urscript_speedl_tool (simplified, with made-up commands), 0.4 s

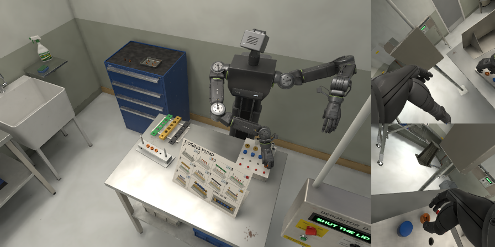R 421 1215 811, 0 100 0, 17 0 -99, 32, tips 12 17 104, 20 62 105, 5 62 105, -8 34 55, -18 33 50. L 641 894 823, 0 100 0, 34 0 94, 81, tips 13 10 103, 18 -89 104, 3 -90 105, -11 -90 102, -24 -88 86. Base. Camera 2197, -4 72 69, 100 5 0

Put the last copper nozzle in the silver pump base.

right: speedl(in_tool([-0.002, -0.001, 0.006, 0.00, 0.00, 0.00]), a=5)
right: rq_move(155)
right: set_thumb([0.000, 0.000, 0.000])
right: set_index([0.000, 0.000, 0.000])
right: set_middle([0.000, 0.000, 0.000])
right: set_ring([0.000, 0.000, 0.000])
right: set_little([0.000, 0.000, 0.000])
left: speedl(in_tool([0.000, 0.000, 0.000, 0.00, 0.00, 0.00]), a=5)
left: rq_move(0)
left: set_thumb([0.000, 0.000, 0.000])
left: set_index([0.000, 0.000, 0.000])
left: set_middle([0.000, 0.000, 0.000])
left: set_ring([0.000, 0.000, 0.000])
left: set_little([0.000, 0.000, 0.000])
set_base([0.000, 0.000, 0.000])
